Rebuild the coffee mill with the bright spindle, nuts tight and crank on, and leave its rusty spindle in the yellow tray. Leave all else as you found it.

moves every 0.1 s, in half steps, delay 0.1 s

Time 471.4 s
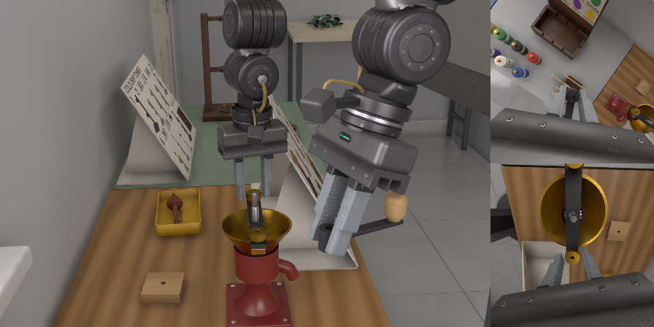C522 R501607480500600500413500452034e496497526 L518576384468594486459500591023e565483346

R502500501500424500500
hold
R500500500
R500500500500508500500
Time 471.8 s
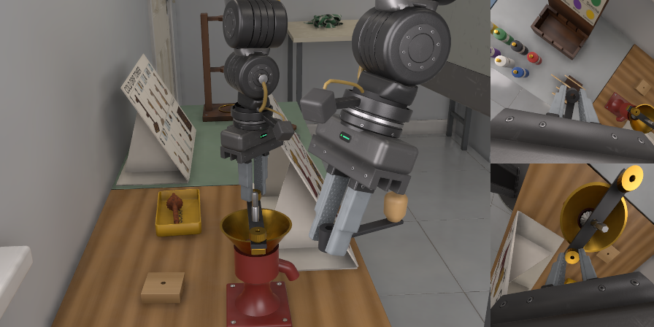C522 R501607480500600500433500425024e496496526 L518576384468594486459500591023e565483346

R500500500500550500500
R500500500500596500500
R500500500500620500500
R500500500500626500500
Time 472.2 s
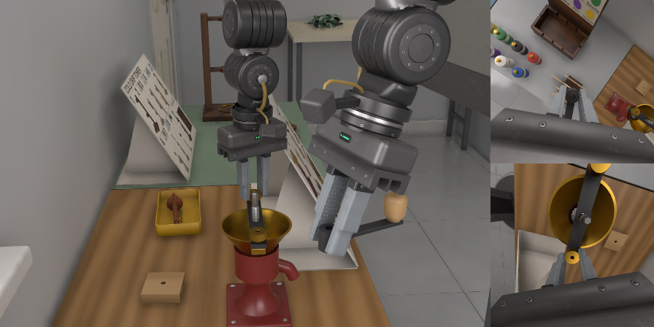C522 R501607480500600500404500472024e495500528 L518576384468594486459500591023e565483346

R500500500500626500500e494520513
R500500500500624500500
R500500500499626502500
R500500500499626502500e495516511
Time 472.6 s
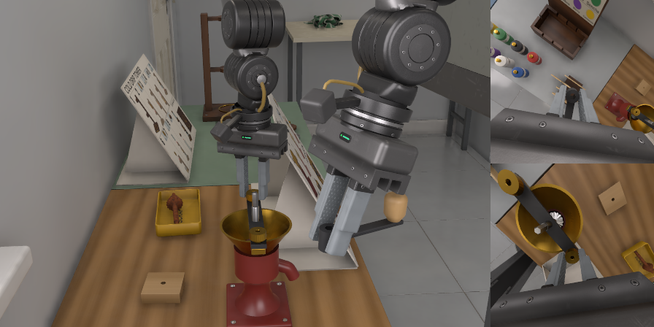C522 R501607480500600500418500557024e494504531 L518576384468594486459500591023e565483346

R500500500500628500500
R500500500500626500500
R500500500500626500500
R500500500500624500500e497520505
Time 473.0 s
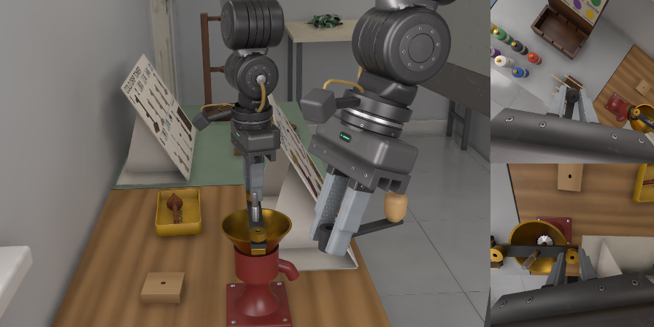C522 R501607480500600500494500600024e493509533 L518576384468594486459500591023e565483346

R500500500500624500500
R500500500500626500500
R500500500500626500500e497518508
R500500500500624500500e501496498
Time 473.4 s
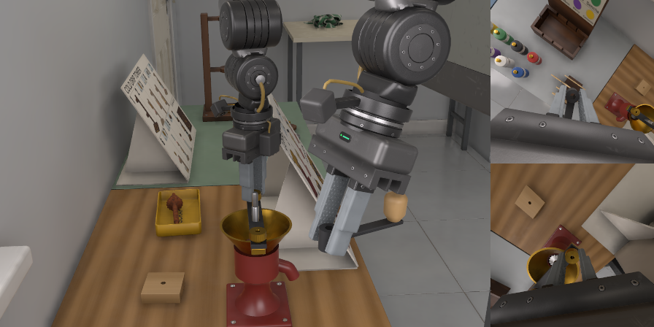C522 R501607480500600500574500567024e492513534 L518576384468594486459500591023e565483346

R500500500500626500500e501490498
R500500500500626500500
R500500500500626500500e500498500
R500500500500628500500e502494494
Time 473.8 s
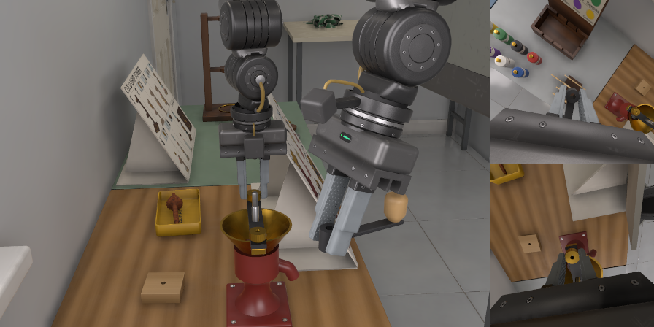C522 R501607480500600500599500484024e492512534 L518576384468594486459500591023e565483346

R500500500500626500500
R500500500500618500500
R500500500500576500500
hold
